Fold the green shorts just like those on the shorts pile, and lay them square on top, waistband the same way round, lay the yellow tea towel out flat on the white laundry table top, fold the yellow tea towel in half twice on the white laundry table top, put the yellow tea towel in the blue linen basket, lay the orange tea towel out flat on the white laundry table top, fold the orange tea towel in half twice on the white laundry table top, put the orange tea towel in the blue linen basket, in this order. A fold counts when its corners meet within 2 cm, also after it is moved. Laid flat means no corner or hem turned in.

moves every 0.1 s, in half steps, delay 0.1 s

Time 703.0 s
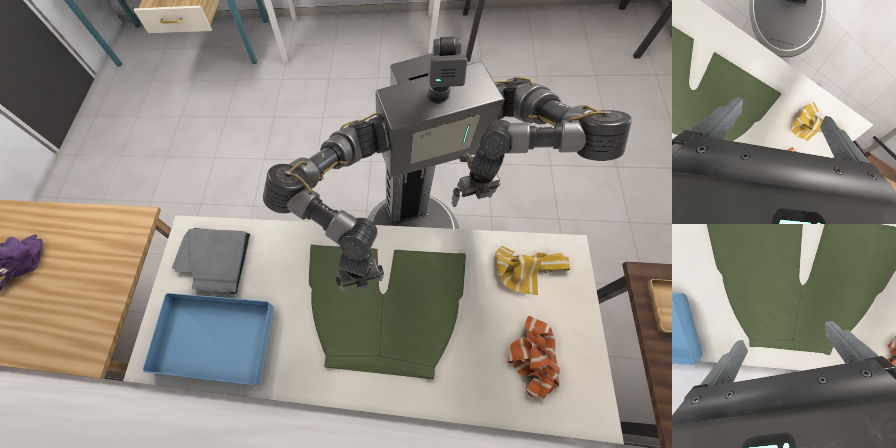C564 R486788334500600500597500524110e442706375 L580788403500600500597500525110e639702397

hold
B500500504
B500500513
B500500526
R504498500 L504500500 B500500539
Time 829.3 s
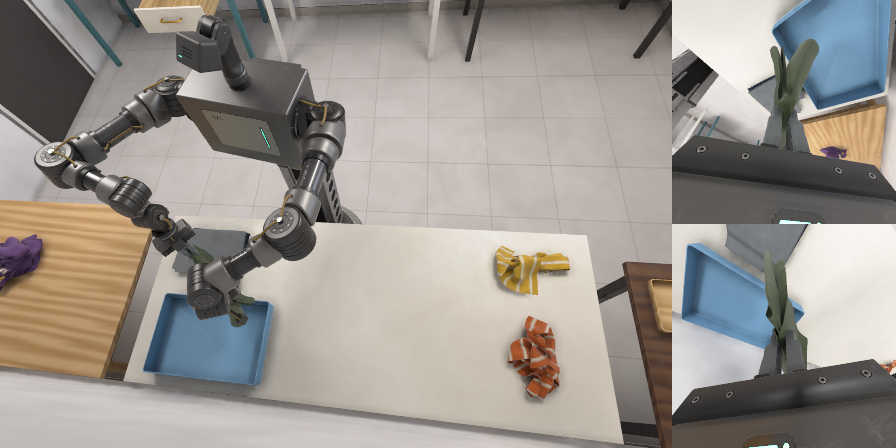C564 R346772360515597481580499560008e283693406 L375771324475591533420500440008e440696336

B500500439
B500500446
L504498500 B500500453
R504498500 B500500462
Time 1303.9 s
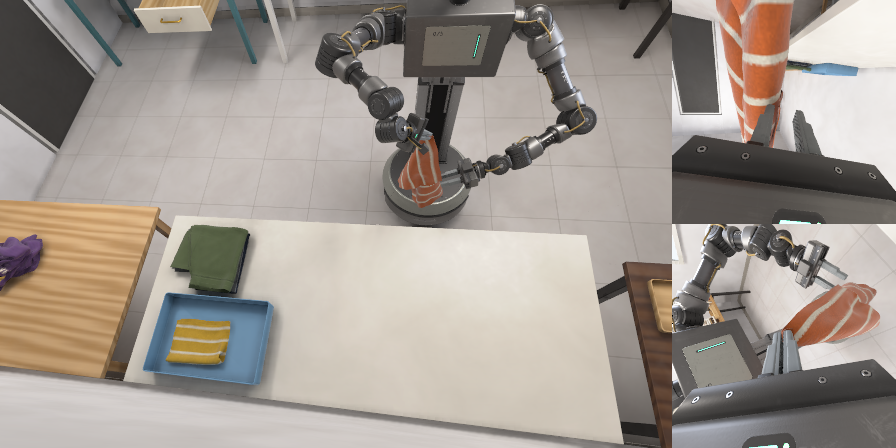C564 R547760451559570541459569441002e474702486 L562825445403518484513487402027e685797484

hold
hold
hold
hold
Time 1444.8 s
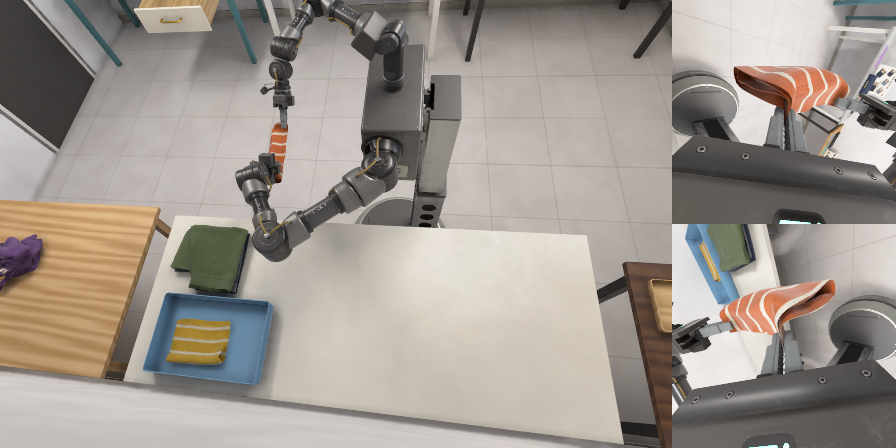C564 R407800504493573432508569572004e452731600 L402800460507572569507431572004e425747355

B565500501
B568500500
B569500500
B571500500
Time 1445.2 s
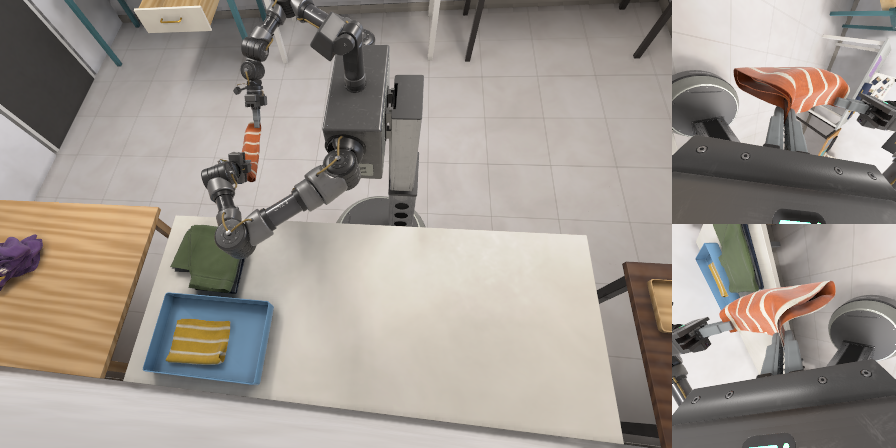C564 R374800508493573432508569572004e415731604 L369800464508572569507431572004e389747359

B573500501
B573500501
B573500501
B571500500
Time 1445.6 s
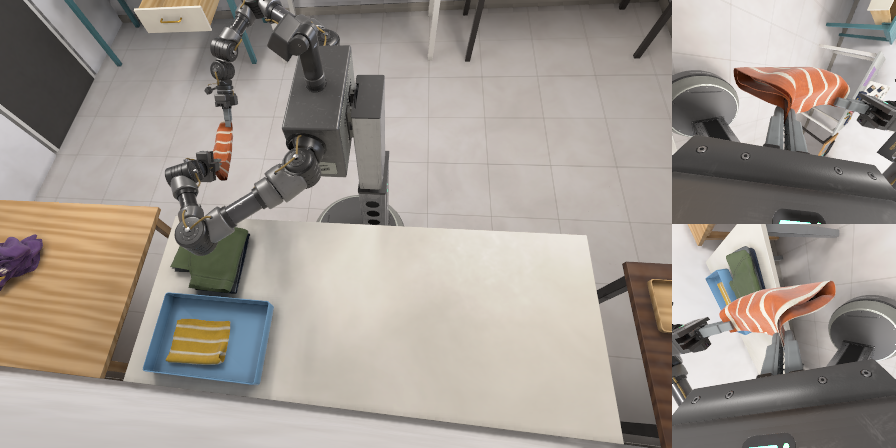C564 R342800511493573432508569572004e383731608 L337800468507572569507431572004e357747363

B570500500
B568500500
B566500501
B563500501
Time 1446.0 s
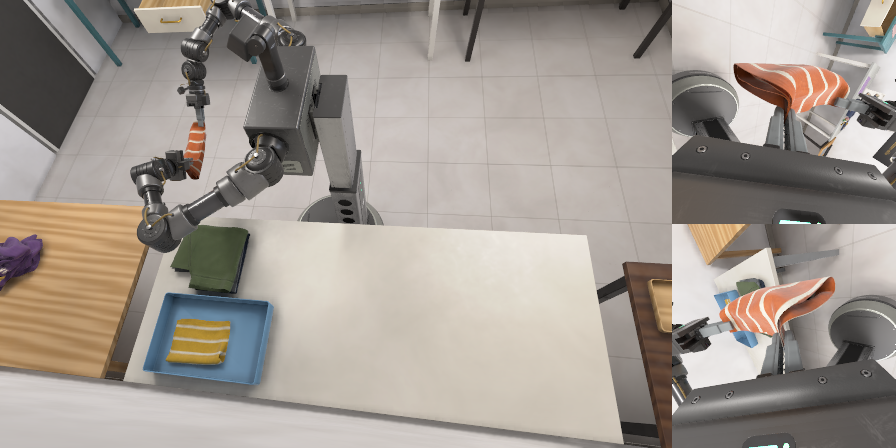C564 R312800515493573432508569572004e353731611 L308800471507572569507431572004e327747366

B559500500
B556500500
B552500500
B548500500
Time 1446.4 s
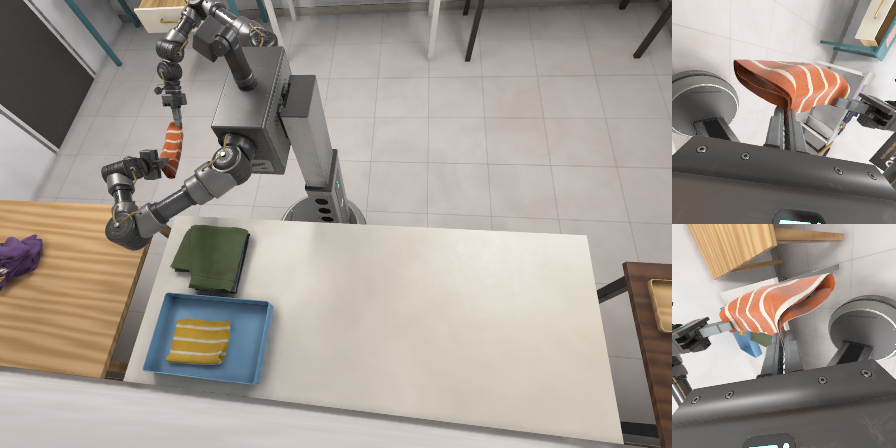C564 R287800518493573432508569572004e329731614 L283800474507572569506431572004e303747369

B543500500
B538500501
B531500501
B526500500
